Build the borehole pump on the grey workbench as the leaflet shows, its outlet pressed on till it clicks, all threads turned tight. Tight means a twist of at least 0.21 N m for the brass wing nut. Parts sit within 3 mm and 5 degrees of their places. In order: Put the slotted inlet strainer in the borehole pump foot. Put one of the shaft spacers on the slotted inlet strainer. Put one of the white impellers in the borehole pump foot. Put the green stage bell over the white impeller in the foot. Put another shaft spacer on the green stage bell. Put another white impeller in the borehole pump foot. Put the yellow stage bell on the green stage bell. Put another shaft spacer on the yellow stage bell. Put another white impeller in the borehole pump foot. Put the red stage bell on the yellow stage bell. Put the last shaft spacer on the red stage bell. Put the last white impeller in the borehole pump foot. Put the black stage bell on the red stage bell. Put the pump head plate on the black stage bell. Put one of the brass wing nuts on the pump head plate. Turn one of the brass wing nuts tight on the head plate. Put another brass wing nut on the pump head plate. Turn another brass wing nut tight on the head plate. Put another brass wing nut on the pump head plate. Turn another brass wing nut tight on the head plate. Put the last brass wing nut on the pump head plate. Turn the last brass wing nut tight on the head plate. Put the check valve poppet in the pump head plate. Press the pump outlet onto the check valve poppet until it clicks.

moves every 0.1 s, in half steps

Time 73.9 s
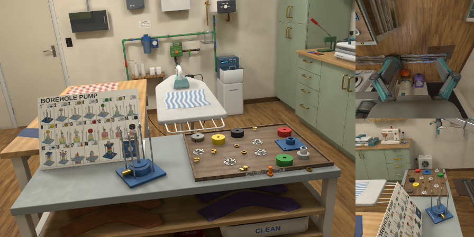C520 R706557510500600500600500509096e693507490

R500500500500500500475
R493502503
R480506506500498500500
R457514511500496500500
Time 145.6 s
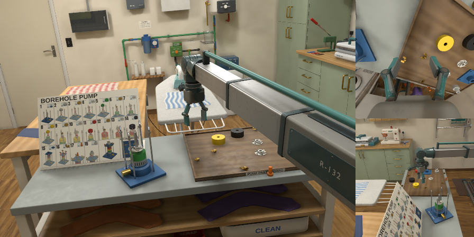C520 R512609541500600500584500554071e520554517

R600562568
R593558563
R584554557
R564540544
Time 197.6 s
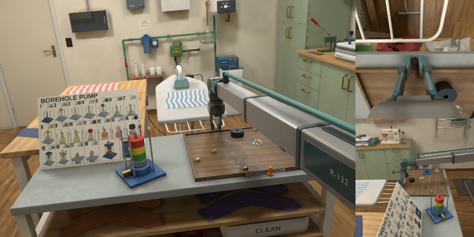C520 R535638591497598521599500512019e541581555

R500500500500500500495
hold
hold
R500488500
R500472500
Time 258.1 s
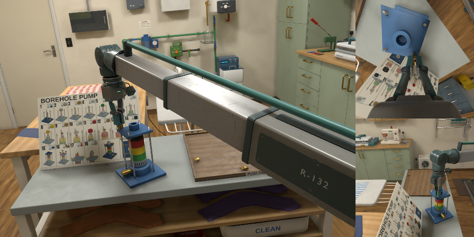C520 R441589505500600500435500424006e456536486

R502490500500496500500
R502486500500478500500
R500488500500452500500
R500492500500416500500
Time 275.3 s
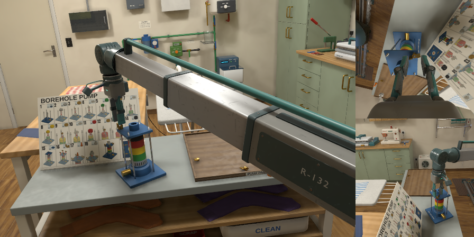C520 R441587505500600500434500575031e457535486

R500500500500354500500
R500500500500354500500
R500500500500358500500
R500500500500378500500
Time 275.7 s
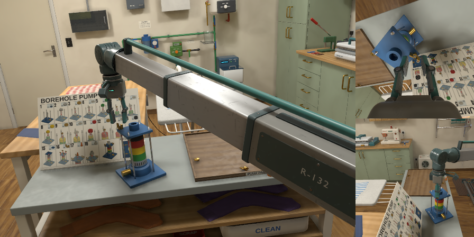C520 R441587505500600500401500512031e457535486

R500504500500406500500
R500510500500442500500
R500516500
R500514500
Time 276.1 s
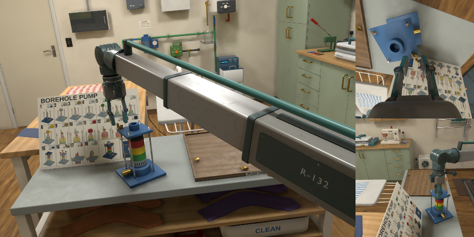C520 R441589505500600500408500460031e457536486

R500510500
R500504500
hold
hold
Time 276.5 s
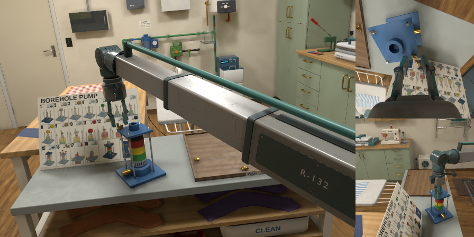C520 R441590505500600500408500460031e457537486

R500500500500522500477
R500500500500548500500
R500500500500588500500
R500500500500618500500
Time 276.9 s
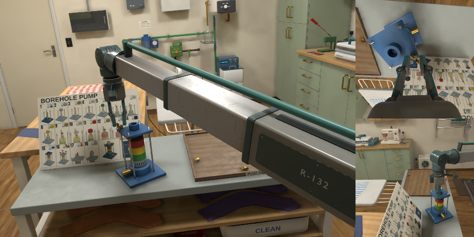C520 R441590505500600500401500490019e457537486

R500500500500640500500
R500500500500648500500
R500500500500650500500
R500500500500652500500
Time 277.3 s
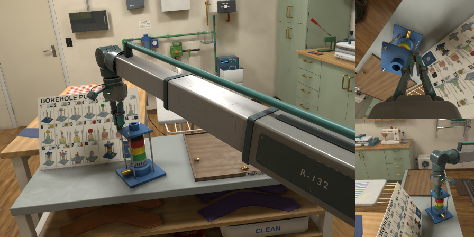C520 R441590505500600500419500558006e457537486

R500500500500652500500
R500500500500652500500
R500500500500652500500
R500500502500652500500
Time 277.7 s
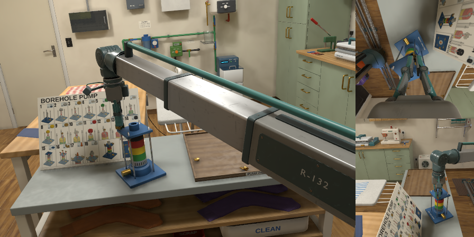C520 R442590505500600500503500600006e457537486

R500500502500652500500
R500500502500652500500
R500500502500652500500
R500500502500652500500
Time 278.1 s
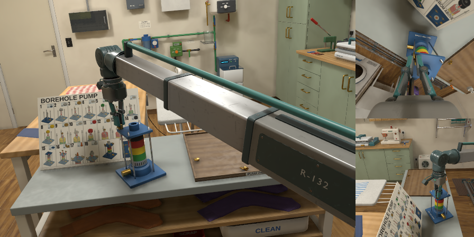C520 R441590505500600500578500562006e457537486

R500500502500652500500
R500500502500652500500
R500500500500652500500
R500500500500650500500
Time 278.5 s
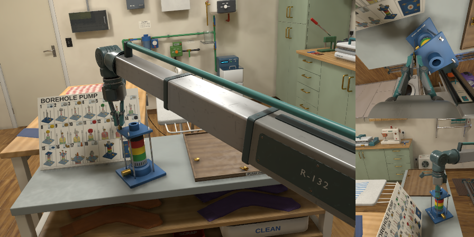C520 R441590505500600500600500491006e457537486

R500500500500650500500
R500500500500652500500
R500500500500652500500
R500500500500652500500
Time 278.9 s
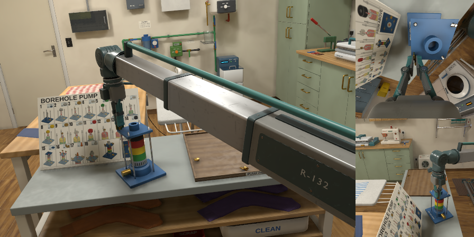C520 R442590505500600500549500413006e457537486

R500500500500652500500
R500498500500652500500
R498498502500652500500
R498498502500644500500
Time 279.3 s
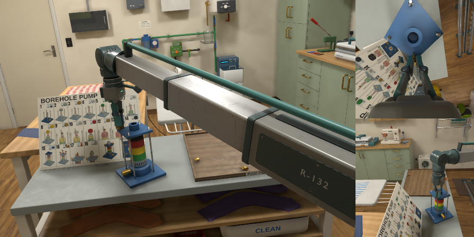C520 R441590505500600499466500406006e457537486

R500500502500604500500
hold
hold
hold
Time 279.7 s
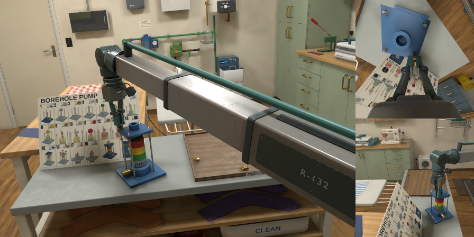C520 R441590505500600499436499423006e457537486

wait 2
R500496500500500500525
R500490500500498500500
R500486500500478500500
R500486500502452500500
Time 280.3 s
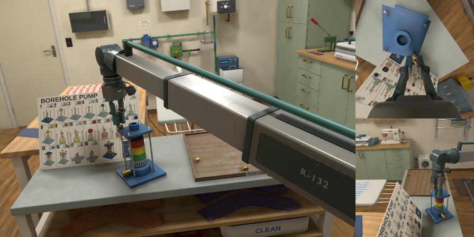C520 R441588505500600499438499422018e457536486

R500492500502416500500
R500496500500384500500
R500498500500364500500
R500500500500356500500
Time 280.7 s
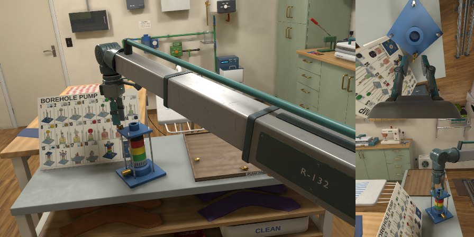C520 R441587505500600500490500401031e457535486

R500500500500354500500
R500500500500352500500
R500500500500352500500
R500500500500352500500
